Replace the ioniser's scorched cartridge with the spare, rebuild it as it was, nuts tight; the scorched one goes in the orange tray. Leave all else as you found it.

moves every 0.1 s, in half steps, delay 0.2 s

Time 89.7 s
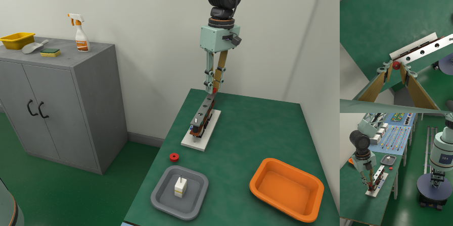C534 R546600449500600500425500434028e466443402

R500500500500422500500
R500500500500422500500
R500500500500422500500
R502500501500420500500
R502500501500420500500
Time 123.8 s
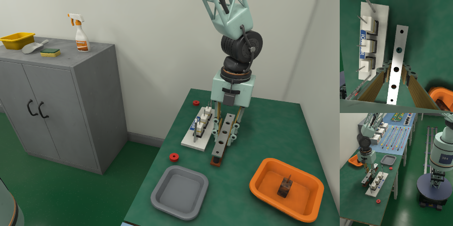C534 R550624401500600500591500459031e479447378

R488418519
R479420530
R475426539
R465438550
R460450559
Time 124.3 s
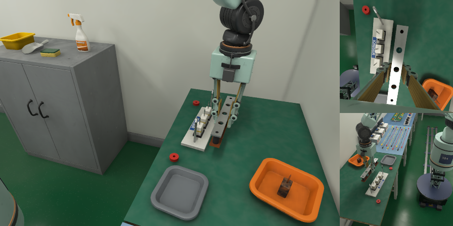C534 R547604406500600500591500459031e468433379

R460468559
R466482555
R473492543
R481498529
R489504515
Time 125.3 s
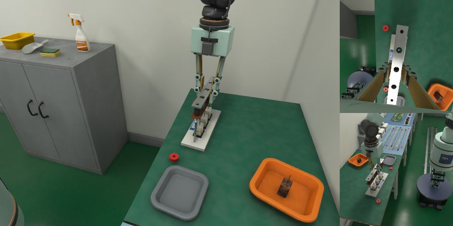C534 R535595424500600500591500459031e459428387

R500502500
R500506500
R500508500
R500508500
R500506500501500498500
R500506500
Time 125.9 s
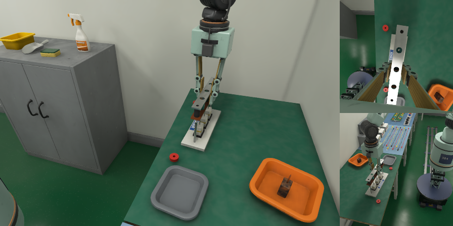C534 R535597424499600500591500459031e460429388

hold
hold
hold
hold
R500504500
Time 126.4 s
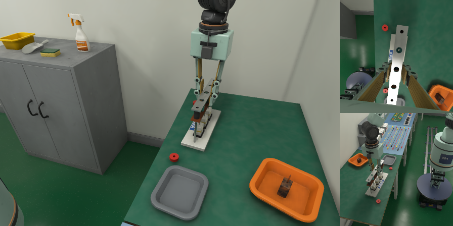C534 R535598424500600500591500459031e460429388

R500510500
R500512500
R498510499
R498510499
R500510500
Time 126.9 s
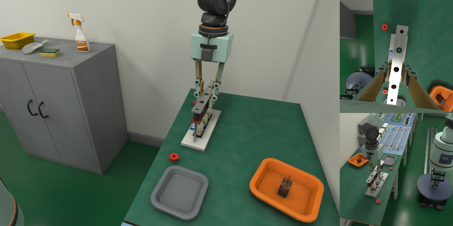C534 R535600424500600500591500459031e461430388

hold
R500500500
hold
hold
R500506500
R500514500
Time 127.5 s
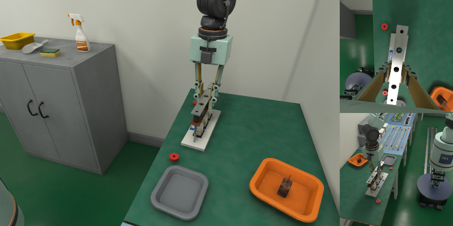C534 R535602424500600500591500459031e462431389

R500520500
R500520500
R500520500
R500520500
R500520500
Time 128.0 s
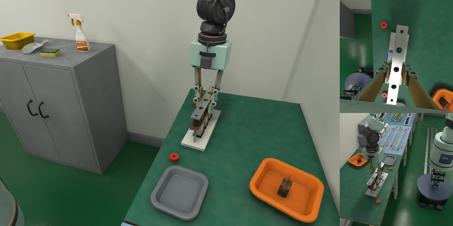C534 R535607424500600500591500459031e464434390

R500522500
R500518500
R500512500
R500506500
hold
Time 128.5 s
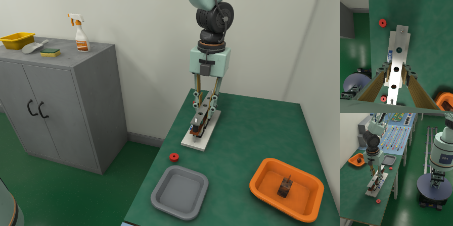C534 R535613424500600500591500459031e466437391

hold
R500500500500500500515
hold
hold
hold
hold
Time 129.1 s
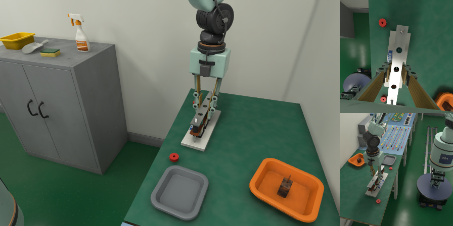C534 R535613424500600500591500459042e467438391

hold
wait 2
R500484500
R501464498
R501440498500498500500
R497428497500494500500
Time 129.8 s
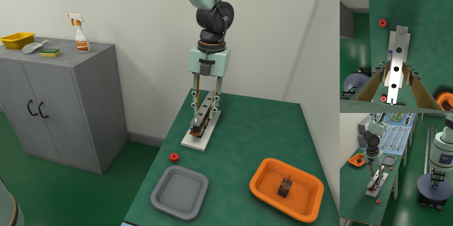C534 R535609424500600500591500459046e465435390

R487430484500484500500
R476440466499470502500
R459454439499460502500
R443466419499452502500
R435482407499450502500
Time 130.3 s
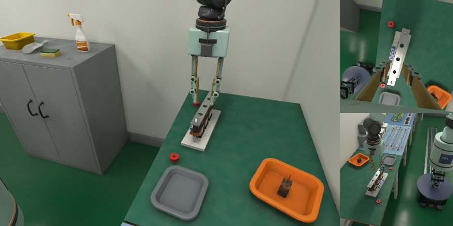C534 R530592416501600500598499479046e455422383

R433502406499450502500
R434524409498450504500
R437540412497448503500
R446564423497448503500
R454580435497450503500
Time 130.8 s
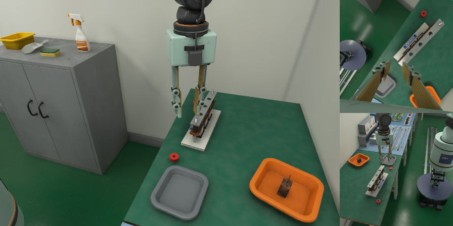C534 R512595391501600502596498527046e448412369

R469594454497452503500
R479592472497456503500
R490572487497468501500
R495548496498480499500
R498522499498490499500
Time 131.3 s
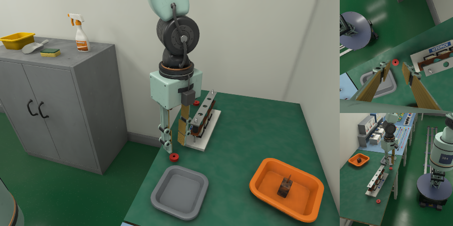C534 R505617380500600501577500564046e462423367

hold
hold
hold
R500516500
R498530499
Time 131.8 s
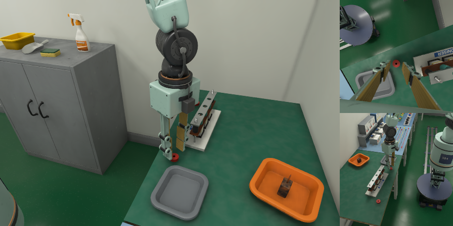C534 R504620380500600500574500567046e463425368

R500534500
R500526500
R500514500
hold
hold
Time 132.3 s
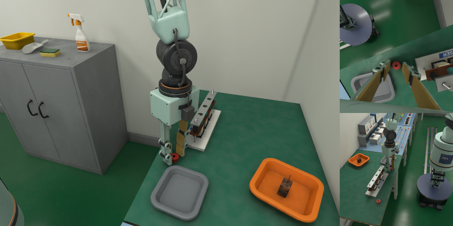C534 R504627380500600500574500567046e468430370

R500500500500500500460
R500502500500500500460
R500500500500500500460
R500500500500500500461
hold
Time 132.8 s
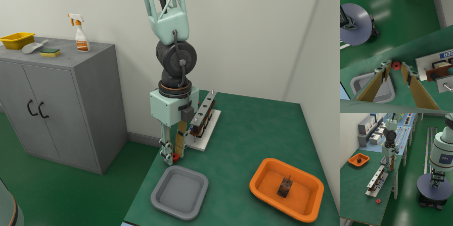C534 R504627380500600500574500567031e468430370

hold
hold
hold
R500482500500496500500
R501460503500488500500
R506430507500470500500
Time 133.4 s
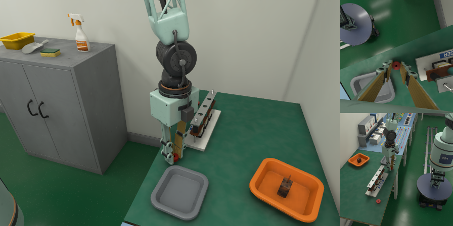C534 R504626380500600500573500568030e467429369

R512410512500454500500
R520402519499442502500
R531408529499434502500
R547420542499430502500
R556434552499432502500
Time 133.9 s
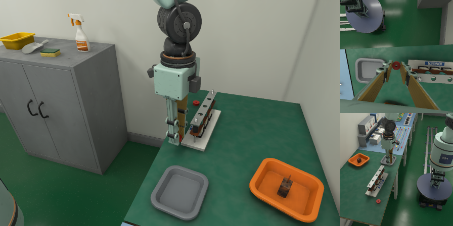C534 R509603384500600500536500593030e453415367

R563456557500444500500
R558480553501458498500
R541502537503474499500
R520514519503486499500
R508514506
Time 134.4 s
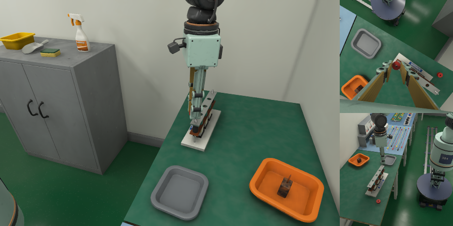C534 R522592397499600499490501600030e453417373

hold
hold
hold
R499508502
R499514502
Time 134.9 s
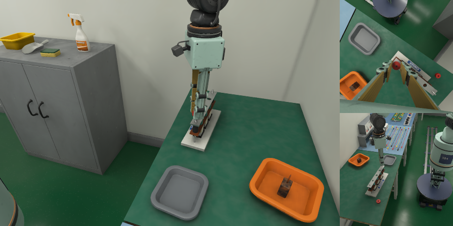C534 R523594398500600500488500599030e454418373

R500518500
R500516500
R500516500501500498500
R500516500
R500510500
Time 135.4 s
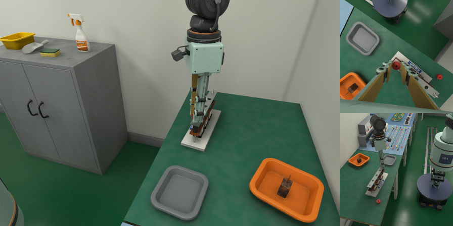C534 R523598398500600500488500599030e456420374

hold
hold
R500502500500534500500
R500502500500568500500
R500502500500580500500
R500502500500582500500
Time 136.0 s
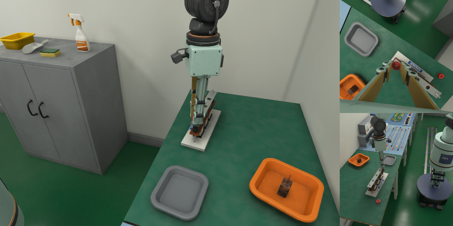C534 R523599398500600500505500600030e456420374

R500502500500582500500
R500502500500580500500
R500502500500580500500
R500502500500582500500
R501502498500582500500
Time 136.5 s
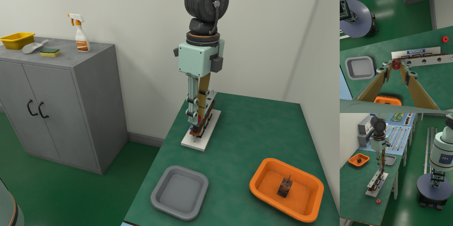C534 R523599398500600500574500568030e456421374

R501502498500580500500
R500502500500580500500
R498502499500580500500
R498502499500580500500
R499502497500580500500
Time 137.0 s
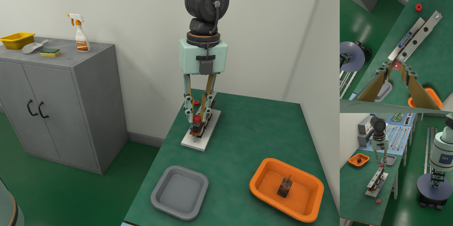C534 R523599398500600500600500497030e457421374

R498502499500580500500
R498502499500580500500
R498502499500580500500
R498502499500582500500
R498502499500580500500
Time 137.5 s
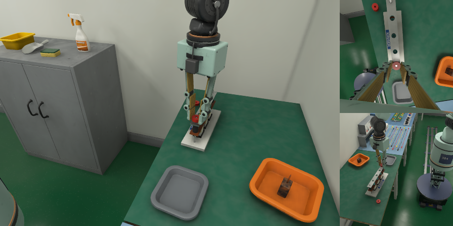C534 R524599398500600500570500428030e457421374

R498502499500580500500
R498502499500580500500
R498502499500580500500
R498502499500580500500
R498502499500582500500
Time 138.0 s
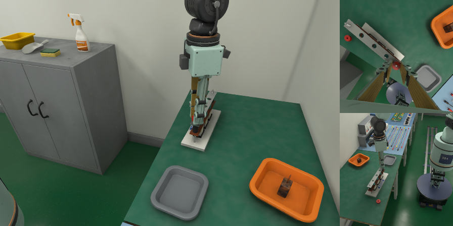C534 R524600398500600500500500400030e456421374

R498502499500582500500
R498502499500580500500
R498502499500580500500
R498502499502580501500
R500502500500580500500
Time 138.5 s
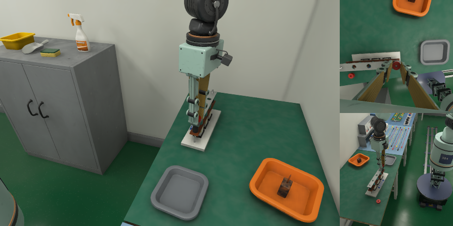C534 R523600398500600500430500428030e456421374

R500502500500580500500
R500502500500580500500
R500502500502580501500
R500502500500580500500
R500502500500580500500
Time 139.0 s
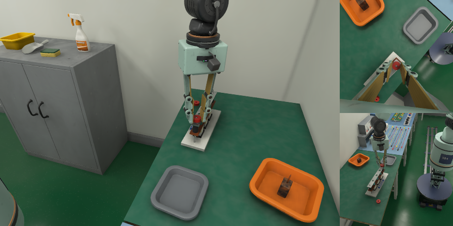C534 R523600398500600500400500497030e457421374

R500502500500580500500
R500502500500580500500
R500502500500582500500
R500502500500570500510
R500502500500538500508
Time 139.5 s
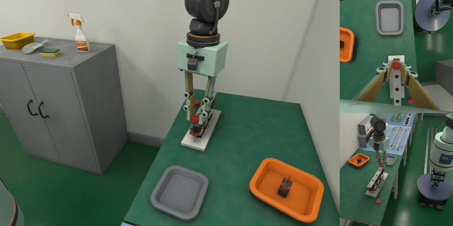C534 R523600398500600500426500568030e457421374

R500502500500512500500
hold
hold
hold
R500500500500464500500
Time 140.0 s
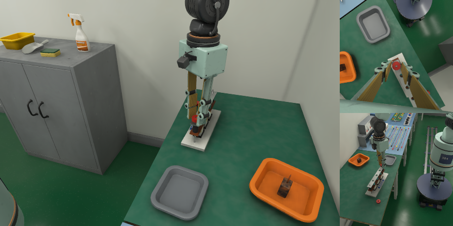C534 R523600398500600500446500584039e457421374

R500500500500432500500
R500500500500420500500
R500498500500420500500
R500498500500420500500
R500500500500420500500
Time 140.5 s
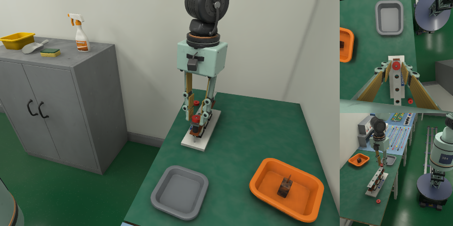C534 R523600398500600500409500543039e457421374

R500500500500420500500
R500500500500420500500
R500500500500420500500
R500502500500420500500
R500500500500420500500
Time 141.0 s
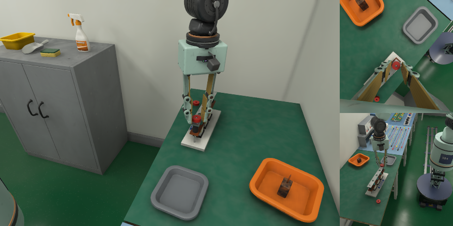C534 R523600398500600500405500468039e456421374

R500500500500420500500
R500500500500420500500
R500500500499420502500
R500500500499420502500
R500500500500422500500
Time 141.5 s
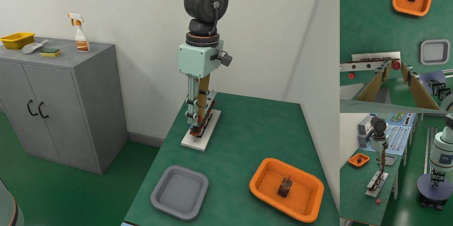C534 R523600398500600500455500411039e457421374

R500500500500422500500
R500498500500420500500
R500500500500420500500
R500500500500420500500
R500500500500420500500
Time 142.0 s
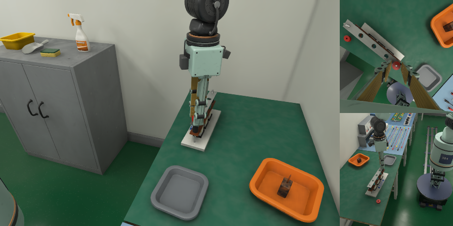C534 R523600398500600500529500404039e457421374

R500500500500420500500
R500500500500420500500
R500500500500422500500
R500500500500422500500
R500498500500420500500
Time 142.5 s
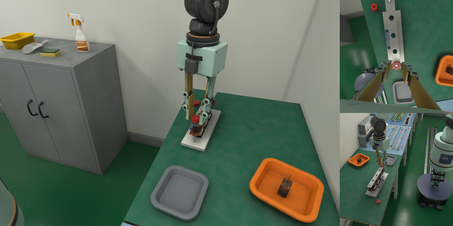C534 R523600398500600500587500451039e457421374

R500500500500420500500
R500500500500420500500
R500500500500420500500
R500500500500420500500
R500500500500420500500
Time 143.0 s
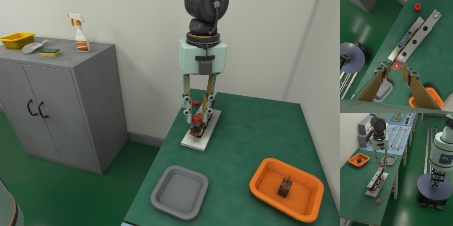C534 R523600398500600500597500525039e457421374

R500500500500420500500
R500500500500420500500
R500500500500420500500
R500500500500422500500
R500500500500422500500
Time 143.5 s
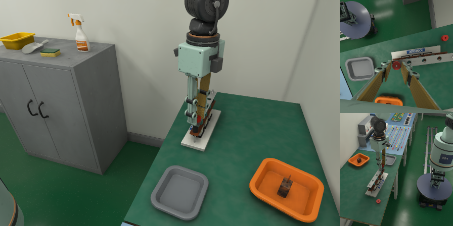C534 R523600398500600500552500586039e457421374

R500500500500420500500
R500500500500430500500
R500500500500460500500
hold
hold
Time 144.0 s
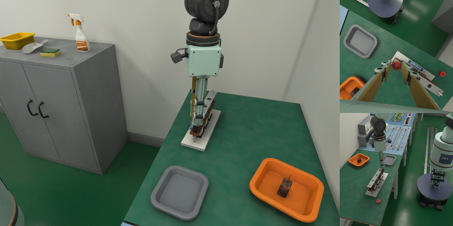C534 R523600398500600500491500600039e457421374

R500500500500502500461
hold
hold
hold
hold
hold
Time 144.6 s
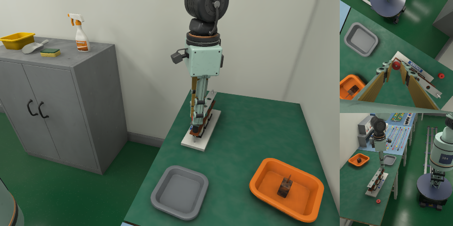C534 R523600398500600500492500600030e457421374

R500500500500510500500
R500500500500540500500
R500500500500568500500
R500500500500580500500
R500500500500580500500
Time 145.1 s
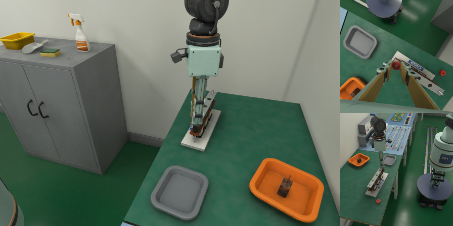C534 R523600398500600500512500599029e457421374

R500500500500580500500
R500500500500580500500
R500500500500580500500
R501500498500580500500
R501500498500580500500
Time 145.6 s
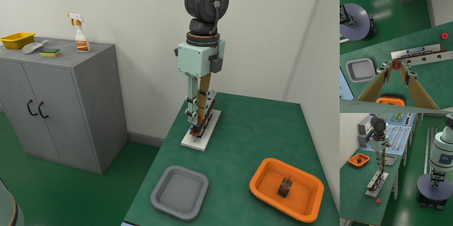C534 R523600398500600500578500563029e457421374

R500500500500580500500
R500500500500580500500
R500500500500580500500
R501500498500580500500
R499500497500578500500
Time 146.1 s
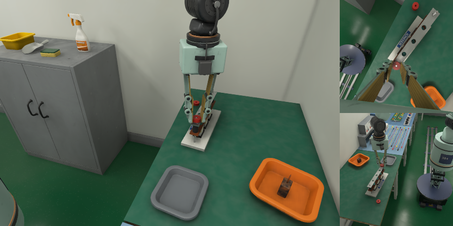C534 R523600398500600500600500491029e457421374

R498500499500580500500
R498500499500580500500
R498500499500580500500
R498500499500580500500
R498500499499580502500
